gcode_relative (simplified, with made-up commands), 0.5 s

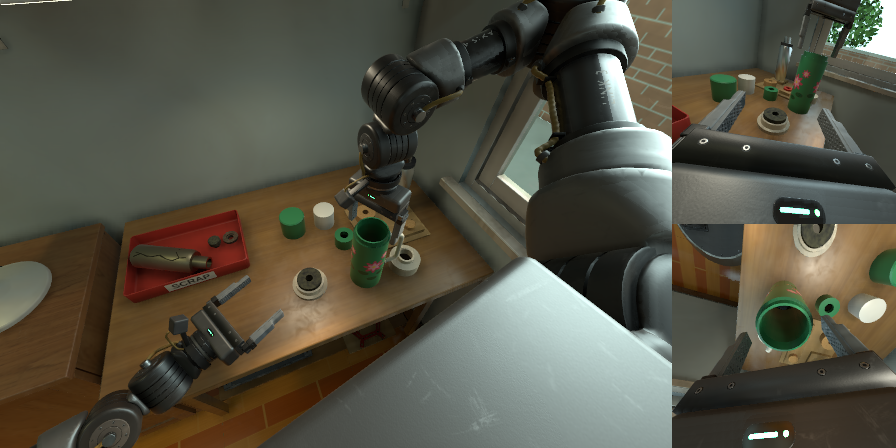R 393 -312 208, 0 0 -100, 95 32 0, 98. L 410 -42 130, 26 -97 0, -97 -26 0, 102. Base. Camera 115 -41 660, 55 -35 -76, -54 -84 0

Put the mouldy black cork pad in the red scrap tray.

T1 G91 G1 X6.4 Y52.8 Z-20.3 A0.0 B0.2 C-22.3 S98.3
